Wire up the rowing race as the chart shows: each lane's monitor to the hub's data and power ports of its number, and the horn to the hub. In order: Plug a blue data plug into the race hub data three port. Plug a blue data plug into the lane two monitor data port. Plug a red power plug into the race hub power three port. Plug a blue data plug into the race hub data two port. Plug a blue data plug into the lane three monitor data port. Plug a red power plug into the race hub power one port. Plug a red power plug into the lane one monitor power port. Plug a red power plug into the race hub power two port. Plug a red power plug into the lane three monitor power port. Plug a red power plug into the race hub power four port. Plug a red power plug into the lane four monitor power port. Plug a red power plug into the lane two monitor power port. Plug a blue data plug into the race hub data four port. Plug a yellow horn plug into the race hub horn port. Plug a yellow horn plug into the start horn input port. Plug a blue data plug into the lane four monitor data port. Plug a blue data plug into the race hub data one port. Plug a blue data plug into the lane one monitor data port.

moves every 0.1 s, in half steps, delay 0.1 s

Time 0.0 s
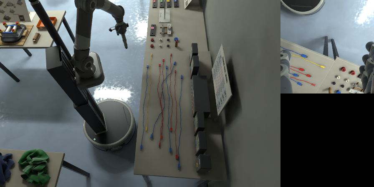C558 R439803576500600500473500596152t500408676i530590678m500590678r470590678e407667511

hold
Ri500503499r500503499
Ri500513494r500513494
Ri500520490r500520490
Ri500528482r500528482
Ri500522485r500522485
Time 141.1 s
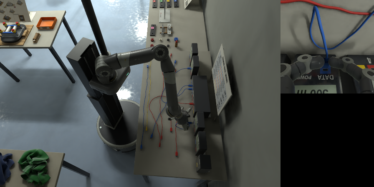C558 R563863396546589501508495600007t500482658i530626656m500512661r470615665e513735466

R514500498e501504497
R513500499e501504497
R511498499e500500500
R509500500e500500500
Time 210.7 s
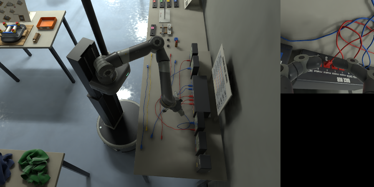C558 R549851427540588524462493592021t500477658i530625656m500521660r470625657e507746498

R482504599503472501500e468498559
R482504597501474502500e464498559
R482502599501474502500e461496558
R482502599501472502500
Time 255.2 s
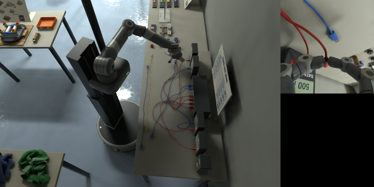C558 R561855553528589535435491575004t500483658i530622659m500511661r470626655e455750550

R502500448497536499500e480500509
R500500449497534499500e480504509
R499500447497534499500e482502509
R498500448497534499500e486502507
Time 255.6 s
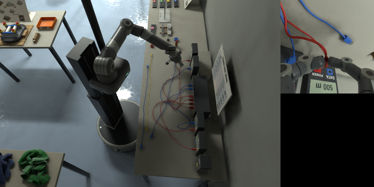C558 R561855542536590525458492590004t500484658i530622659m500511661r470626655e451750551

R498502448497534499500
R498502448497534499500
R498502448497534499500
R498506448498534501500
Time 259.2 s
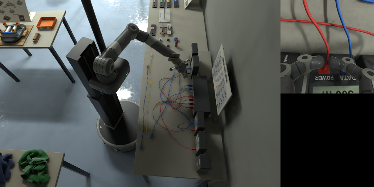C558 R576865517547588505502493600011t500480658i530622659m500514661r470626655e462759546

Rt500499500i500502498
Rt500501500
Ri500501499r500499501
Ri500504496m500501499
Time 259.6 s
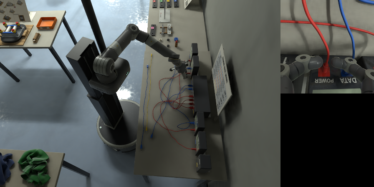C558 R576866517547588505502493600015t500480658i530621660m500518661r470625656e462759546

hold
Rt500505500i500503497m500495500
hold
Rt500505500
Rt500504500m500495500
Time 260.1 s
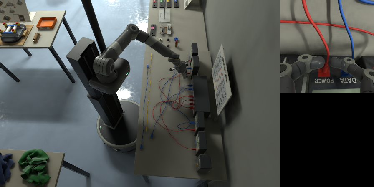C558 R576866517547588505502493600006t500484658i530621660m500514660r470625657e462759546

R504498498t500504500m500495500
R508496498t500504500m500495500
R513494499t500500499m500499499
R514496498t500505496i500502498m500490494r500497503
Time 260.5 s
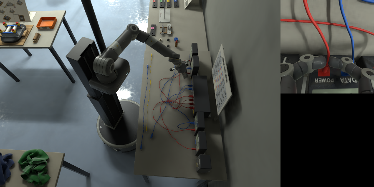C558 R577866517547588505502493600002t500486659i530621660m500511661r470625657e463759545

R517498499t500512492i500499501m500479487r500493506
R519498498t500517489i500495504m500471480r500493506
R522498499i500493505m500473481r500492506
R518498500i500492506m500474482r500492506
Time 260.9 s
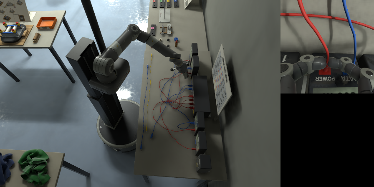C558 R578865517547588505502493600000t500487656i530617663m500509659r470619662e464759545

R512496503i500492506r500492506
R504496503i500492505r500492505
R499496503i500494504r500492505
R499496503i500498501r500492505
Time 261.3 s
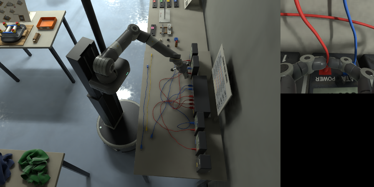C558 R578866517547588505503493600000t500487656i530607671m500509659r470609669e464759545

Ri500496502r500492505
Ri500497502r500492504
Ri500496502
Rt500515491i500498501m500476483r500498501
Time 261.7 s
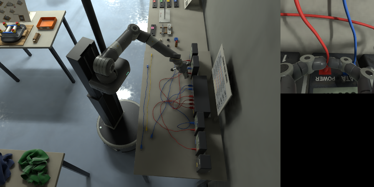C558 R578865517547588505503493600000t500487656i530603673m500509659r470598675e464758545

R498498501t500507496i500507495m500487491r500510495
R496496502t500496500i500515490m500503498r500516490
R493496503t500490501i500516489m500512501r500521486
R487486501t500490501i500515489m500513501r500518486e486496509
R478464501t500491501i500510492e474482515
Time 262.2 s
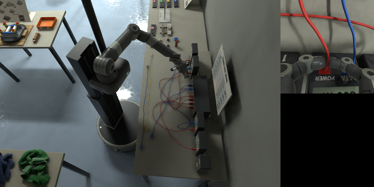C558 R578865517547588505502493600005t500483657i530614665m500512658r470613666e464758545

R468448506500494500500t500496501m500504501
R460438514500484500500t500499500i500504496
R460448519501476502500i500502498m500499500
R472472524501470502500t500501500i500501499
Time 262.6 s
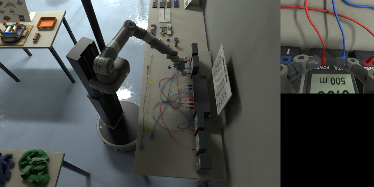C558 R571855519547588508497493600023t500476658i530624658m500522660r470624657e457750549

R481494525501466502500i500503497e498498501
R484504527501464502500i500503497e505502497
R486504527501462502500e514500493
R486504527502464504500e515502495
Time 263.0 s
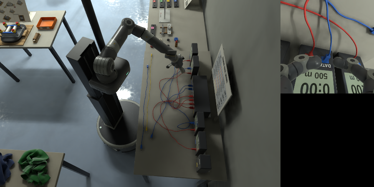C558 R565851526542588521468492594021t500477658i530623659m500521660r470624657e456748549

R485504525502464504500e514502493
R486506527503464501500e517502494
R486506527503464501500e518500491
R488502526501464502500e518496491
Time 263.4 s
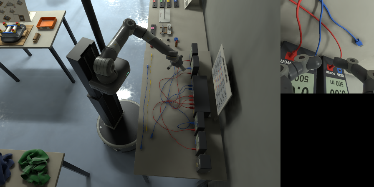C558 R562852532533589533443491582021t500477658i530623659m500521660r470624657e459748548

R485506525502464504500e516508492
R487502528502464504500e516506492
R486506527501464502500e516504492
R486506527501466502500
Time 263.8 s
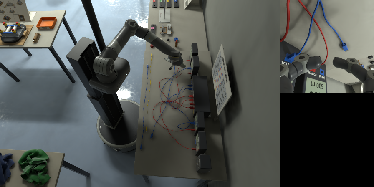C558 R559853538523589540425490565021t500477658i530623659m500521660r470624657e462749546

R486506527501464502500
R487504528501464502500
R487508528501466502500
R489514529501468502500
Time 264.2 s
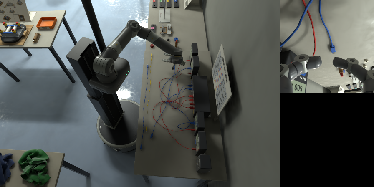C558 R556855544510589544410489542021t500477658i530623659m500521660r470624657e465750544

R491522528499474503500
R497530526501482502500e512532492
R499530521500488500500
R498516510500494500500
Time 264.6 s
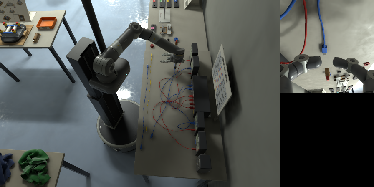C558 R554861551499589545403488522021t500477658i530623659m500521660r470624657e468756542

hold
hold
hold
R504518514500496500500
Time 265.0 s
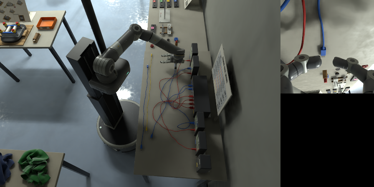C558 R553862552498589545403488520021t500477658i530623659m500521660r470624657e469757542

R507536523500494500500
R508542521500496500500
R507538514502496499500
R502530508
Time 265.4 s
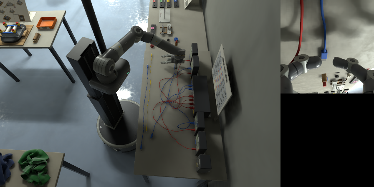C558 R555869556496589545402487516021t500477658i530623659m500521660r470624657e471763540

R501524502
R500514500
R500508500
hold
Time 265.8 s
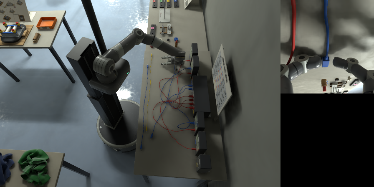C558 R555874557496589545402488516021t500477658i530623659m500521660r470624657e472765539

hold
hold
Rt500504500i500502498m500495500
hold
Rt500504500m500495500
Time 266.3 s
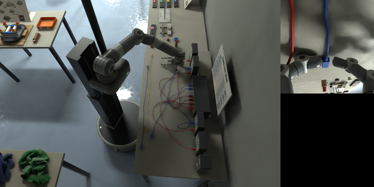C558 R555874557496589545402488516017t500478658i530622659m500519660r470624657e472765539

Rt500504500m500495500
Rm500495500
Rt500503500m500495500
Rt500499500m500499500
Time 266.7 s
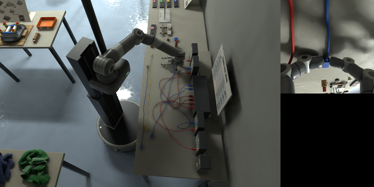C558 R555874557496589545402488516008t500482658i530622660m500513661r470624657e472765539

Rt500503498i500501499m500494497r500498502
R500496500i500500499r500497503
R500488500i500499500r500496504
R499476498t500504498i500499500m500493497r500494505e492490506
R499464498i500500499m500493496r500492506
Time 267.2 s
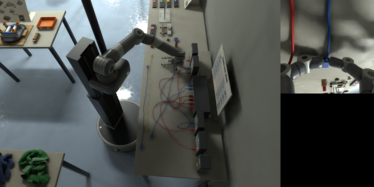C558 R555872557496589545402488516008t500482658i530617663m500513660r470622660e471764540

R500456500t500505498i500501500m500492496r500493506
R501448502t500506497i500501499m500491495r500492506
R498458501i500500499m500490495r500493505
R498480501t500507496i500497502m500489494r500497502
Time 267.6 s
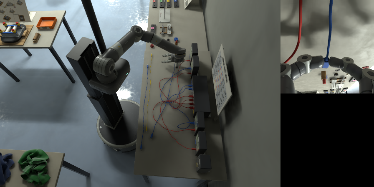C558 R555862557497589546402488516007t500482658i530615665m500513660r470613667e470757541

Ri500493505r500497502
Rt500508496i500492505m500488493r500496502
Ri500493505m500487493r500495503
Rt500509495i500494503m500486492r500495503
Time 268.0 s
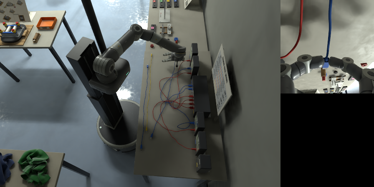C558 R555861557496589545402488516007t500482658i530608670m500513660r470607670e470757541

Ri500494503r500493504
hold
Ri500494503r500495503
Ri500494503r500496502
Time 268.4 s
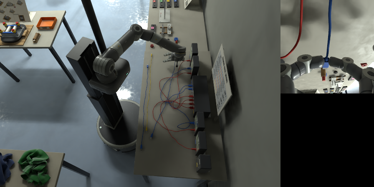C558 R555861557496589545402488516007t500482658i530601673m500513660r470601674e470757541

hold
hold
Ri500516491r500515491
Rr500516490
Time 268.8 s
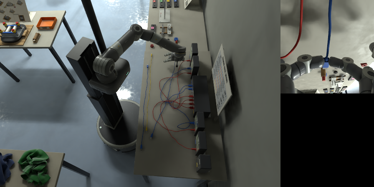C558 R555861557496589545402488516007t500482658i530597676m500513660r470598675e470757541

Ri500516490r500516490
Ri500515488r500515488
Ri500515488r500514489
Ri500511491
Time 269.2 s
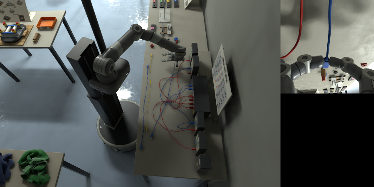C558 R555861557496589545402488516007t500482658i530621660m500513660r470621660e470757541

hold
hold
hold
R507490477500510500500
R513482452500520500500
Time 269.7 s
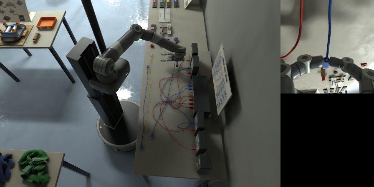C558 R555861556497589546402488517007t500482658i530626656m500513660r470626656e470756541

R514478431499526498500e501486502
R511480420499532498500e495486503
R505484418499534498500
R503490417499536498500
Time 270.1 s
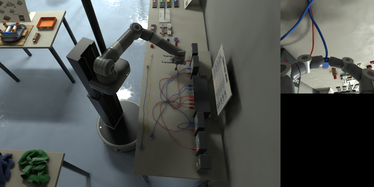C558 R558856541508589545408489538007t500482658i530626656m500513660r470626656e470751542

R498500417497536499500
R498496421497534499500e495494504
R495496425499534498500e498498501
R494498426499534498500e498496501
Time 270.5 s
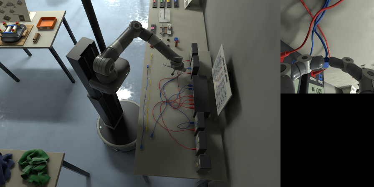C558 R558855522521589540422490562007t500482658i530626656m500513660r470626656e469749542

R495500425497536499500e498498501
R494500426497536499500e500496500
R495500427497534499500e502496499
R495502429497534499500e502502499
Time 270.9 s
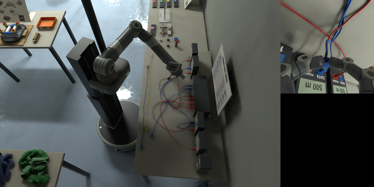C558 R557855508530589533439491579007t500482658i530626656m500512660r470626656e470749542

R494502430497536499500e502500499
R492500431497536499500e506500499
R492502431497534499500e508500494
R494502432497534499500e508504494
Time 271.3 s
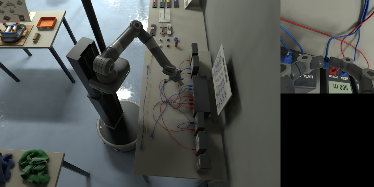C558 R556855491539589523463493592007t500482658i530626656m500512660r470626656e471748541

R495502434498536501500e510502493
R495506434498536501500e512504492
R504512438497532499500e514512491
R512522446497526499500e518518487
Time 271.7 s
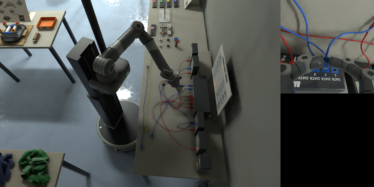C558 R555857474544589509492493599007t500482658i530626656m500512660r470626656e474749539

R520528462497520499500e519526484
R522530476498512501500e515526489
R513518490
R503506496
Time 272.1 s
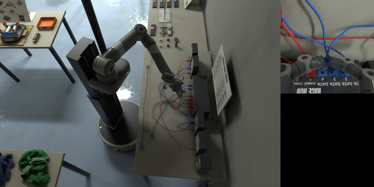C558 R559863466544590503505495600007t500482658i530626656m500512660r470626656e478754536

hold
hold
R518500500
R535500499
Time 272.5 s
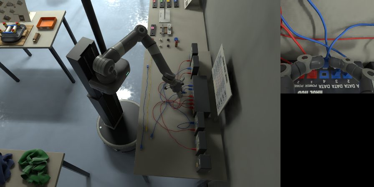C558 R559863466544590503505495600007t500482658i530626656m500512660r470626656e478754536

R540500496
R538498496
R527498496e509510491
R521498497e505508496
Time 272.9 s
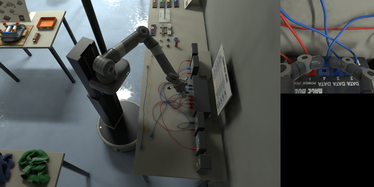C558 R568863466544590503505495600007t500482658i530626656m500512660r470626656e483755532

R515500499
R515500499
R513500499
R513498499
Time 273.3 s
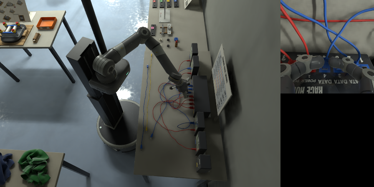C558 R571863466544590503505495600007t500482658i530626656m500513660r470626656e484755530

hold
hold
hold
hold
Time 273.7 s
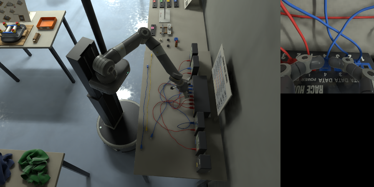C558 R572863465544590503505495600007t500482658i530626656m500512660r470626656e485755530

hold
hold
R506500499
R511500499
R515500499
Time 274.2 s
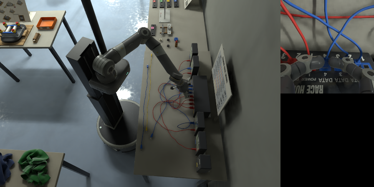C558 R573863465544590503505495600007t500482658i530626656m500513660r470626656e485755530

R520500500
R522502499
R522502499
hold
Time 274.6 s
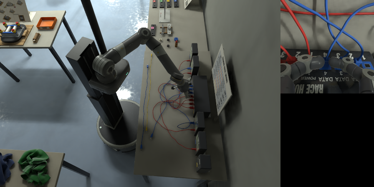C558 R574863465544590502505495600007t500482658i530626656m500513660r470626656e486755529

hold
R509500500
R503500501
hold
hold
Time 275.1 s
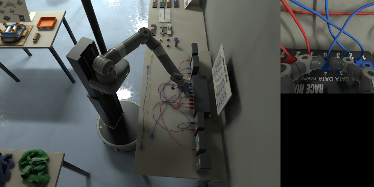C558 R574863465544590502505495600007t500482658i530626656m500513660r470626656e485755529

R502502499t500506496m500489494
R500500500t500502499m500496498
R496500502t500499500m500501500
R492494502t500498500m500502500
R480474505t500496500m500504500e484484517
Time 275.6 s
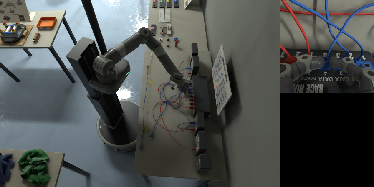C558 R573862465544590502505495600008t500482658i530626656m500513660r470626656e485754530

R466456512500496500500t500494500m500507500e474470525
R448450531502488499500t500496500i500499501m500507500r500499501e463460533
R440454550502478499500e454458537
R439472568500470500500m500502500e449468537
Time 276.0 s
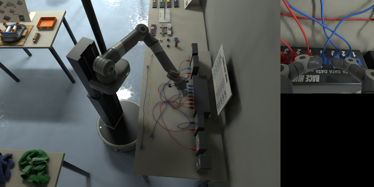C558 R565853471545589506498494600019t500477658i530625656m500520660r470626656e477747537

R444492577501466502500e450486535
R446502583503464501500e456492528
R448504582503464501500e458488524
R448504582501464502500e456494523
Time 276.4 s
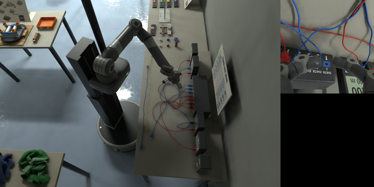C558 R553851486542589516476494597021t500477658i530625657m500521661r470625657e468744543

R449504584502462504500e456496523
R449506584504462503500e458498520
R450506581503464501500
R450504581503464501500
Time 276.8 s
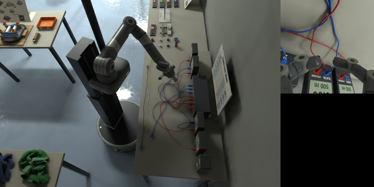C558 R540852507534589529447492584021t500477658i530625657m500521661r470625657e455743549

R450502581503464501500e457494516
R450504581501464502500e463482511
R448506582502464504500e482452500
R451504583502464504500e496434491
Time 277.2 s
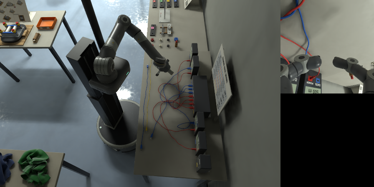C558 R530853524525589537428492569021t500477658i530625657m500521661r470625657e447741552

R452502582501464502500e500432487
R451502583501464502500e502436486
R449504584501464502500e506444484
R450504581502464504500e511448481
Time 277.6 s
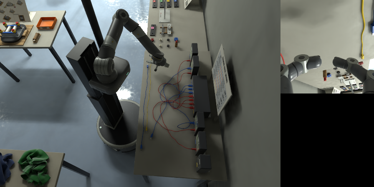C558 R517854545511589544410490543021t500477658i530625657m500521661r470625657e447723549

R448502582502464504500e514450478
R451502583501464502500e516454477
R452506585499464503500e519466480
R455514579499468503500e526480481
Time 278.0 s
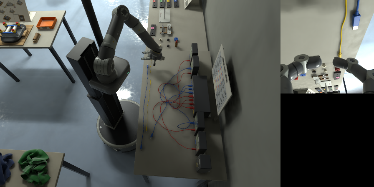C558 R506855564497589545402489516021t500477658i530625657m500521661r470625657e450714544

R464522570501474502500e523500492
R475526554501482502500e511518504
R482526537501488502500
R491516518
